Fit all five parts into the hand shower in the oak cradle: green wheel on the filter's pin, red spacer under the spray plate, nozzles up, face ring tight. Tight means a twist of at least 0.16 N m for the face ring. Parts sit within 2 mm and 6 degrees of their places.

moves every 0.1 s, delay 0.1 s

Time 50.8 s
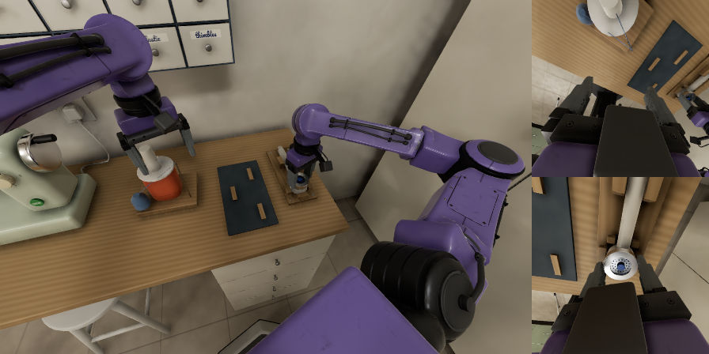C549 R527626357500600500585500553059e601572319 L446582333500600500582500557094e439524249

R500500500500569500500
R500500500500569500500
R500500500500569500500
R500500500500569500500
R500500500500565500500
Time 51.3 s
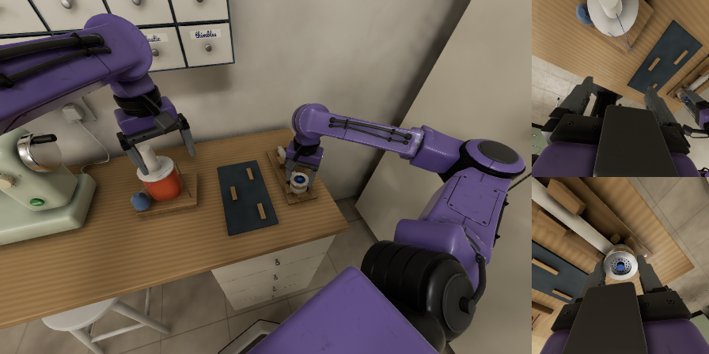C549 R527626357500600500590500456059e601571319 L446582333500600500582500557094e439524249

R500500500500546500500
R500499499500524500500
R500499499500508500500
hold
hold
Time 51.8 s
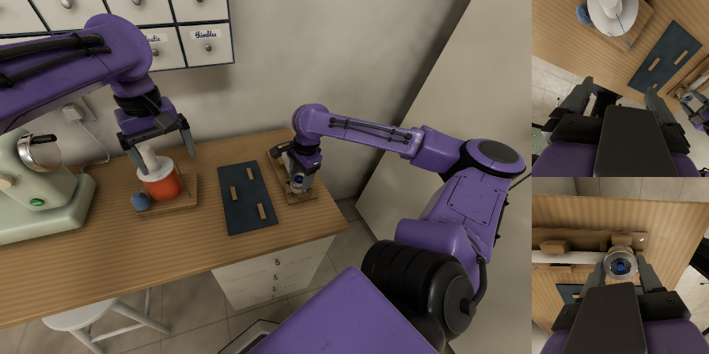C549 R527626357500600500548500412059e601571319 L446582333500600500582500557094e439524249

R500499500500477500510
R500500500500455500500
R500500500500437500500
R500500500500433500500
R500500500500432500500
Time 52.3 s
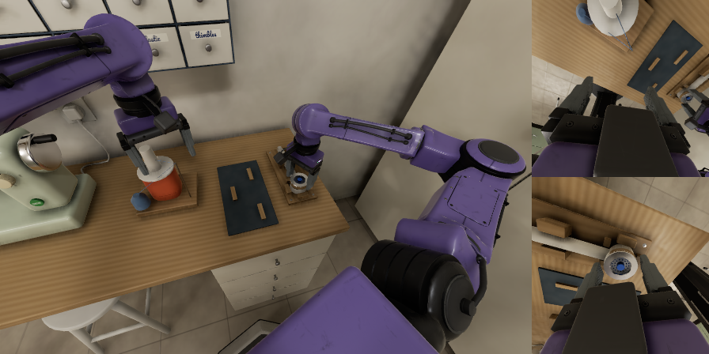C549 R527626357500600500578500438069e601571319 L446582333500600500582500557094e439524249

R500500500500431500500
R500500500500431500500
R500500500500431500500
R500500500500431500500
R500500500500431500500
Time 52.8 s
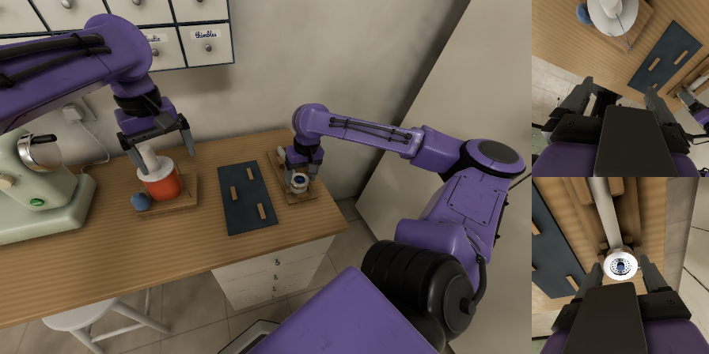C549 R527626357500600500594500533069e601571319 L446582333500600500582500557094e438524249

R500500500500432500500
R500500499501432500500
R500500499501432500500
R500499499500431500500
R500499500500431500500
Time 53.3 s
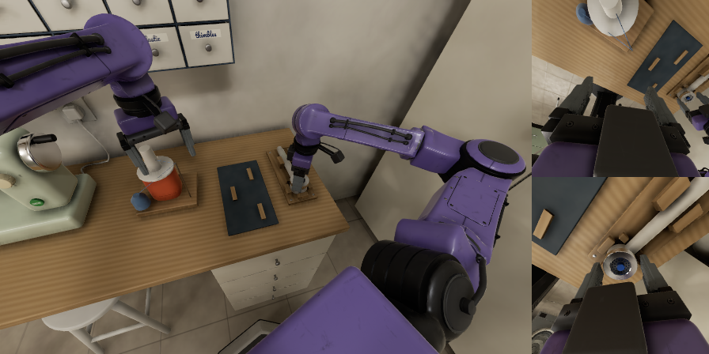C549 R527626357500600500523500597069e602572318 L446582333500600500582500557094e439524249

R500499500500431500500
R500500500500432500500
R500500500500432500500
R499500500500432500500
R499500500501431500500
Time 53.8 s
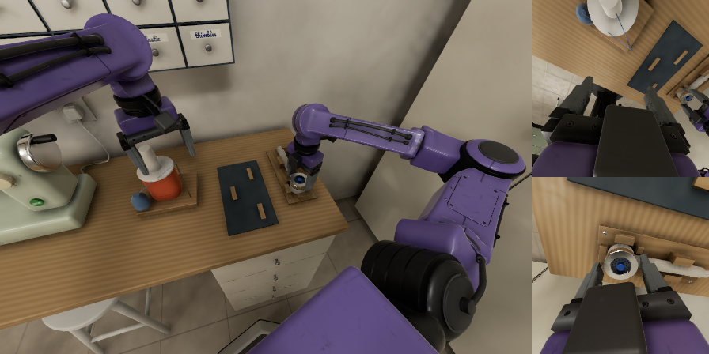C549 R527626357500600500430500571069e601571319 L446582333500600500582500557094e438524249

R500500500501431500500
R500500500500431500500
R500500500500432500500
R500500500500432500500
R500500500500432500500
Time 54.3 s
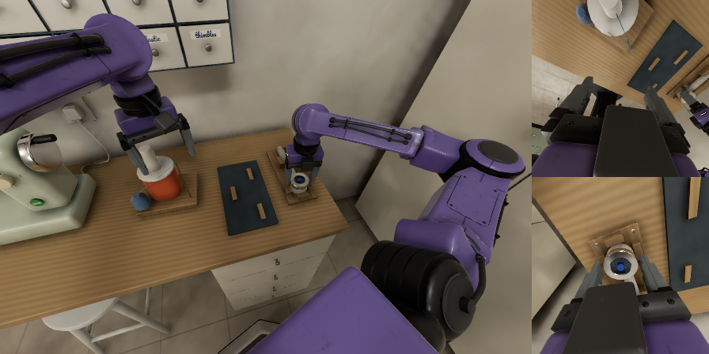C549 R527626357500600500402500478069e601571319 L446582333500600500582500557094e438524249

R500500500500435500500
R500500500500454500500
R500500500500475500500
hold
hold
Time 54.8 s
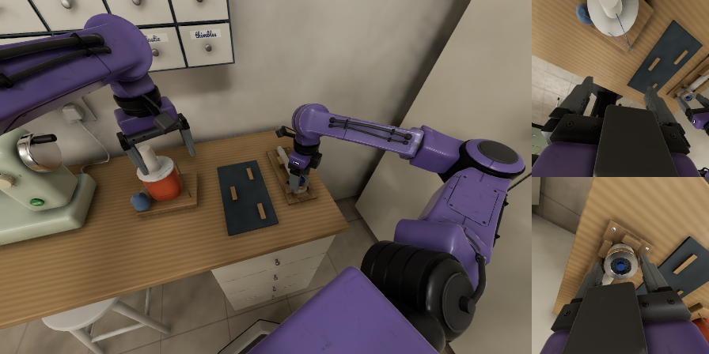C549 R527626357500600500449500414069e601571319 L446582333500600500582500557094e438524249

hold
R500499499500523500484
R500499499500545500500
R500500500500563500500
R500500500500568500500
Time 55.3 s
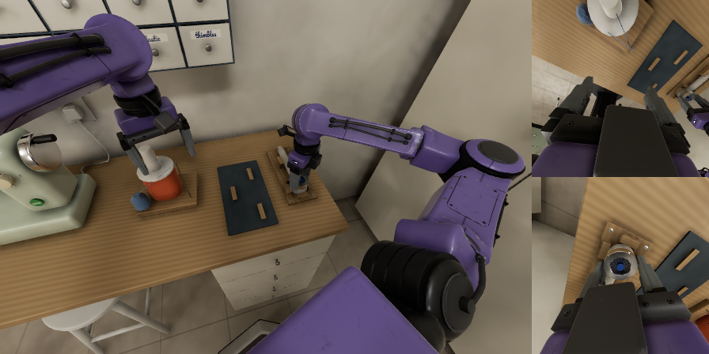C549 R527626357500600500426500433059e601571319 L446582333500600500582500557094e439524249

R500500500500569500500
R500500500500569500500
R500500500500569500500
R500500500500569500500
R500500500500569500500
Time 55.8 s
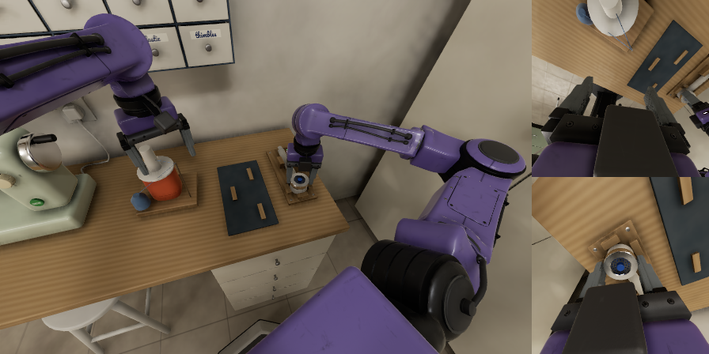C549 R527626357500600500401500517059e601571319 L446582333500600500582500557094e439524249

R500500500500569500500
R500500500500569500500
R500500500500569500500
R500500500500569500500
R500500500500568500500
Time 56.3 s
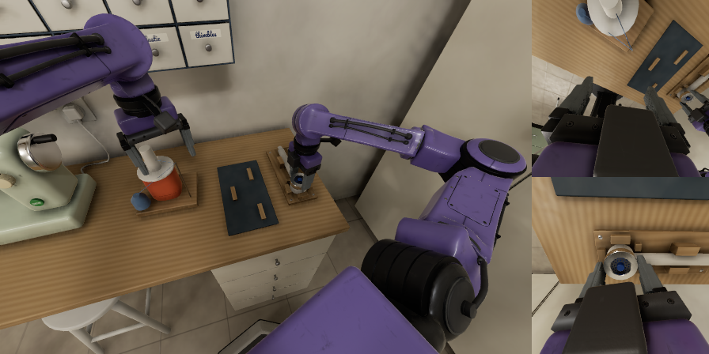C549 R527626357500600500462500593059e601571319 L446582333500600500582500557094e439524249

R500500500500568500500
R500500500500569500500e500502501
R500500500500569500500
R500500500500569500500
R500500500500569500500
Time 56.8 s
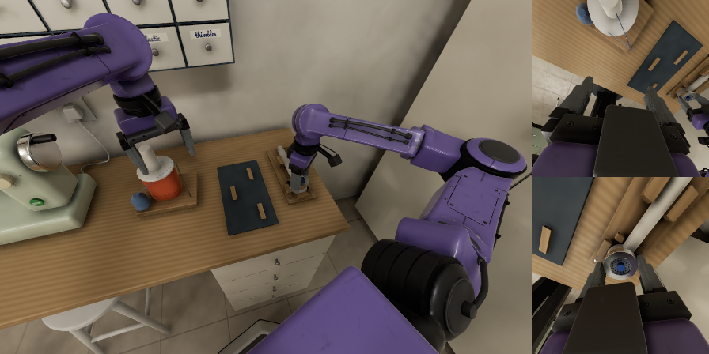C549 R527626357500600500558500581059e601571319 L446582333500600500582500557094e439524249

R500500500500569500500
R500500500500569500500
R500500500500569500500
R500500500500569500500
R500500500500569500500
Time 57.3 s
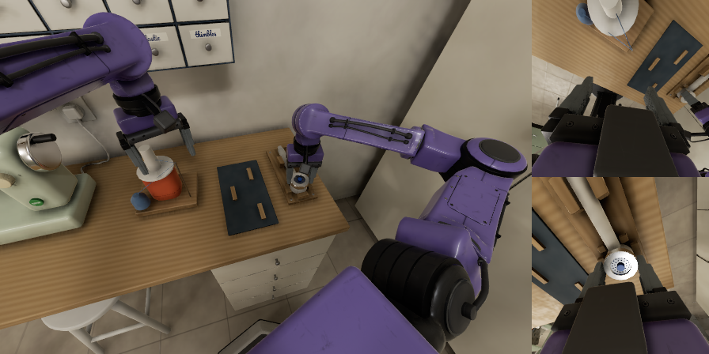C549 R527626357500600500600500493059e601571319 L446582333500600500582500557094e439524249

R500500500500568500500
R500500500500565500500
R500500500500546500500
R500500500500525500500
hold
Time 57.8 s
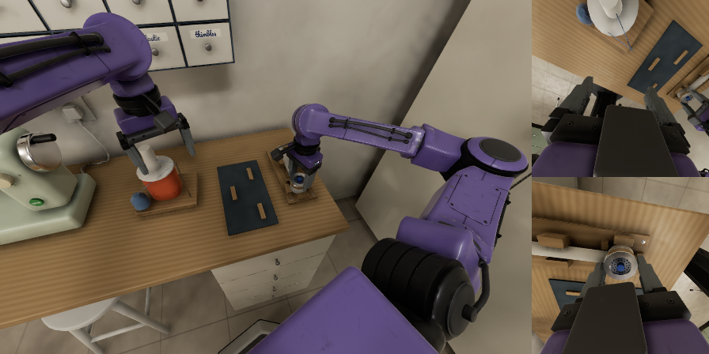C549 R527626357500600500553500415059e601570319 L446582333500600500582500557094e439524249

hold
hold
R500500500500477500510
R500500500500455500500
R500500500500437500500
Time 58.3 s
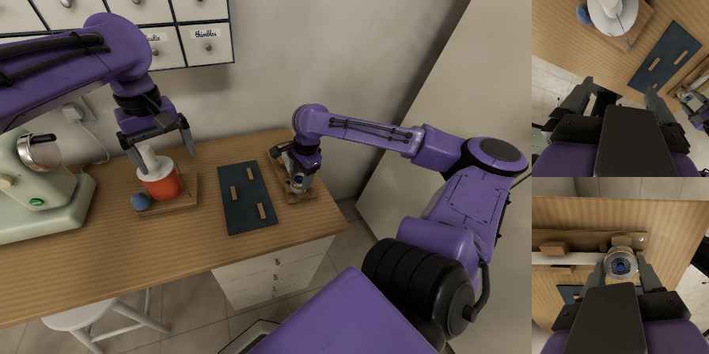C549 R527626357500600500551500414060e601570319 L446582333500600500582500557094e439524249

R500500499500433500500
R500500499500432500500
R500500499500432500500
R500499500500431500500
R500499500500431500500
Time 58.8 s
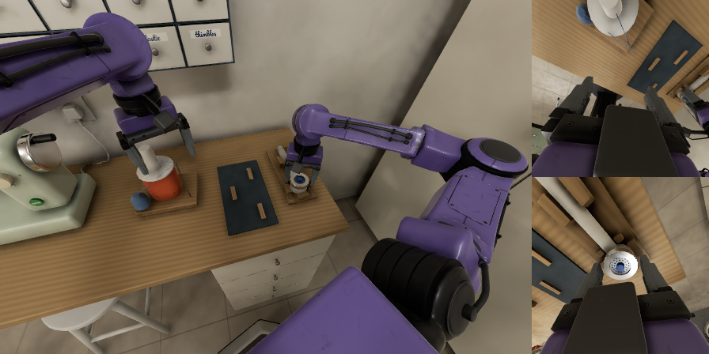C549 R527626357500600500600500492069e601570318 L446582333500600500582500557094e439524249

R500499500500431500500
R500500500500432500500
R500500500500432500500
R500500500500432500500
R500500500501432500500
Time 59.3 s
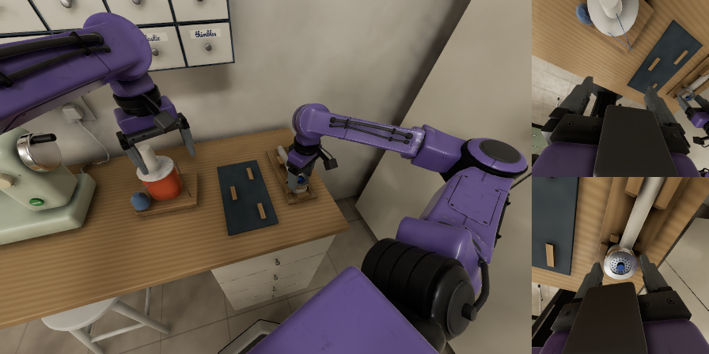C549 R527626357500600500560501580069e601571318 L446582333500600500582500557094e439524249

R500500500501432500500
R500500500501431500500
R499500500500431500500
R499500500500431500500
R500500500500432500500
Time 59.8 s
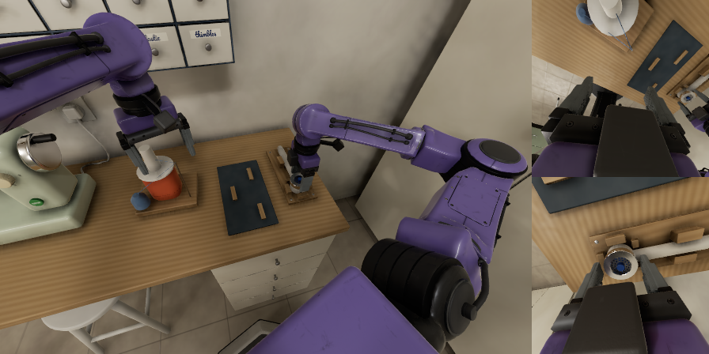C549 R527626357500600500465500594069e601571318 L446582333500600500582500557094e438524249

R500500500501432500500
R500500500501432500500
R500500499500432500500
R500500499500432500500
R500499500500432500500
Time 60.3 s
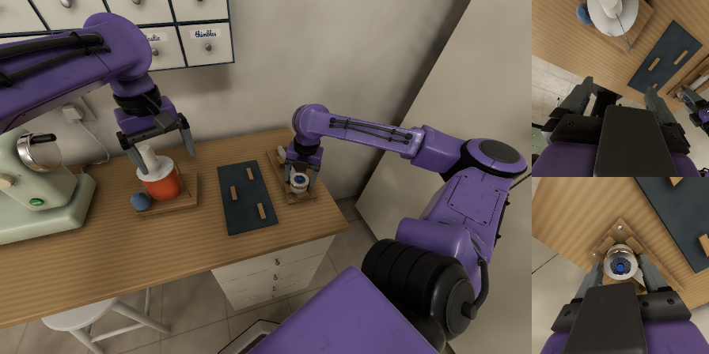C549 R527626357500600500402500521069e601571319 L446582333500600500582500557094e438524249

R500499500501431500500
R500499500501431500500
R500500500500435500500
R500500500500454500500
hold
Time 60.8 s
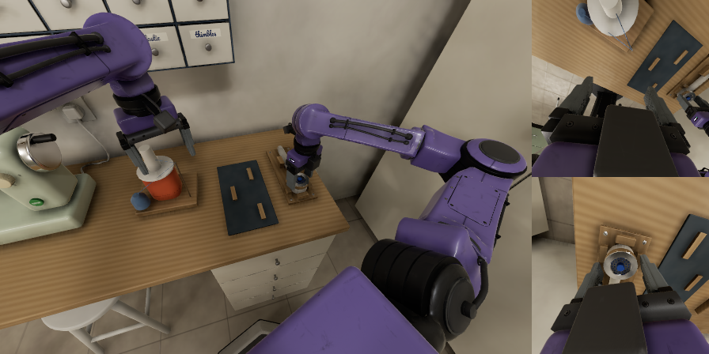C549 R527626357500600500430500429069e601571318 L446582333500600500582500557094e439524249

hold
R500500500500499500500
hold
hold
R500500500500521500484
R500500499500543500500
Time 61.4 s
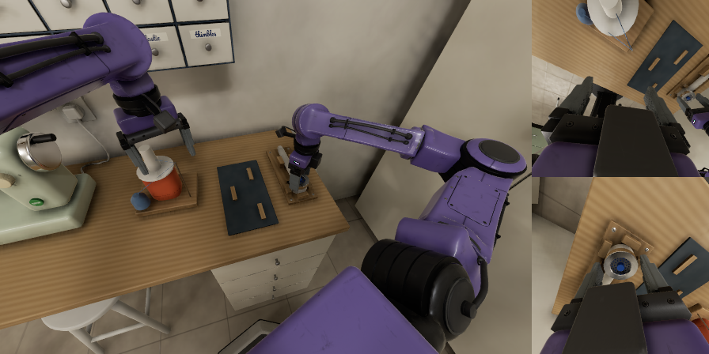C549 R527626357500600500447500415069e601571319 L446582333500600500582500557094e439524249

R500500499500561500500
R500500500500565500500
R500500500500566500500
R500500500500566500494
R500500500500566500500
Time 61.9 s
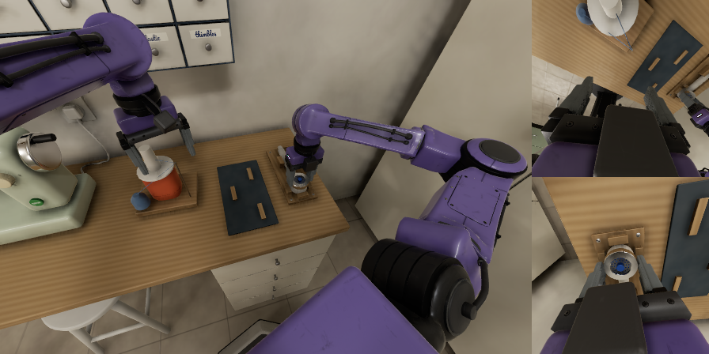C549 R527626357500600500403500476059e601571319 L446582333500600500582500557094e439524249

R500500500500565500500
R500500500500565500500
R500500500500566500500
R500500500500566500500
R500500500500566500500
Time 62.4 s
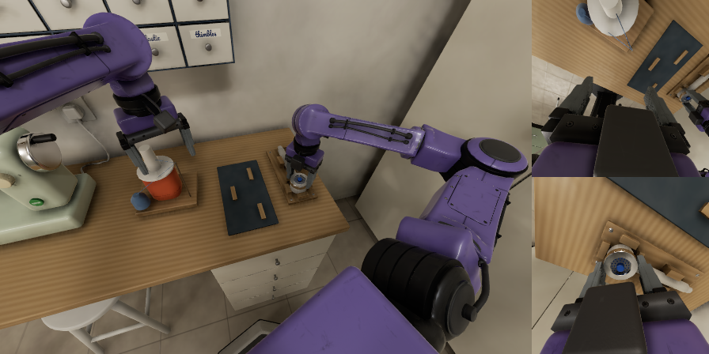C549 R527626357500600500425500566059e601570319 L446582333500600500582500557094e439524249

R500500500500566500500
R500500500500566500500e501503501
R500500500500566500500
R500500500500566500500
R500500500500566500500
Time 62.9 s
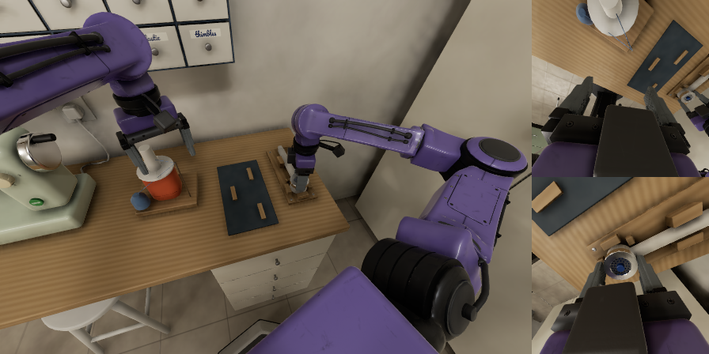C549 R527626357500600500522500598059e601570319 L446581333500600500582500557094e439524249

R500500500500566500500
R500500500500565500500
R500500500500565500500
R500500500500566500500
R500500500500565500500
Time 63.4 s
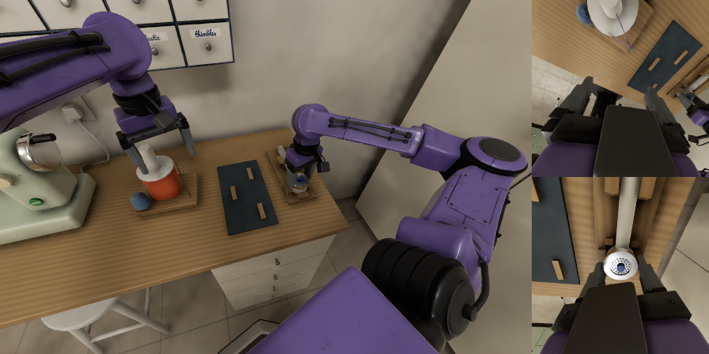C549 R527626357500600500588500547059e601570319 L446581333500600500582500557094e439524249

R500500500500558500500
R500500500500549500500
R500500500500537500500
R500500500500528500500
R500500500501517500500
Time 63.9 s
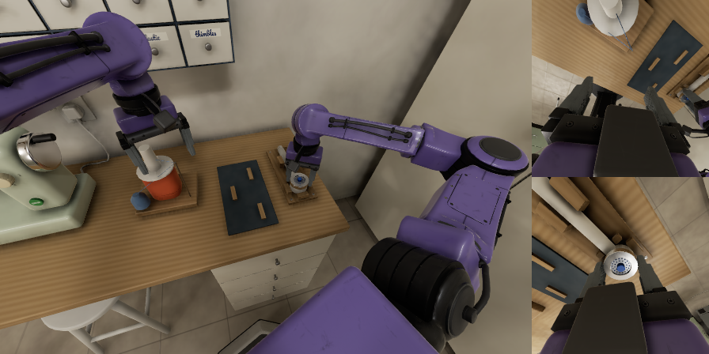C549 R527626357500600500595500468059e601570319 L446581333500600500582500557094e439524249

hold
hold
hold
R501500499499522500500
R501500499499539500500
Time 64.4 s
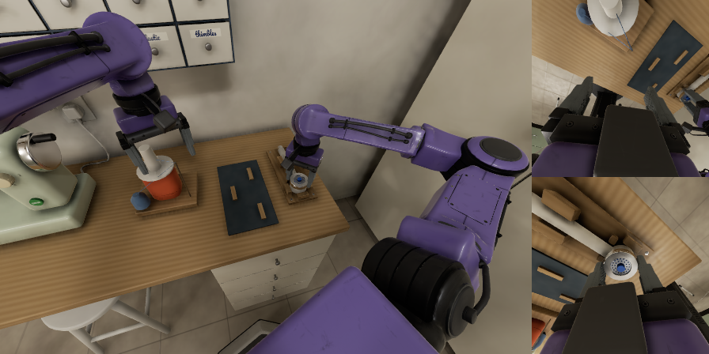C549 R527626357500600500589500455059e601570319 L446581333500600500582500557094e439524249

R501500500500539500500
R501500500500523500500
hold
hold
hold
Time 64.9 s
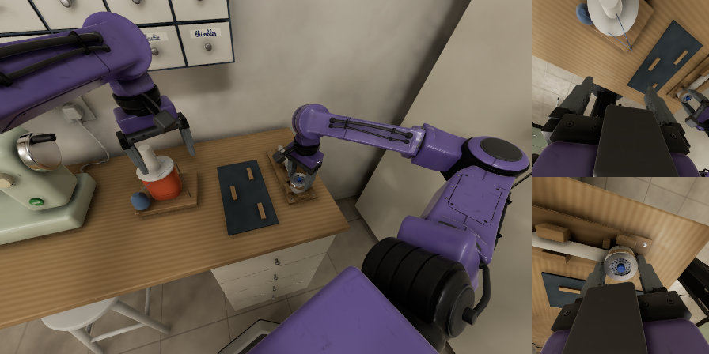C549 R527626357500600500567500426059e601570318 L446581333500600500582500557094e439524249

R500500499500501500517
hold
hold
hold
R500495500500500500505
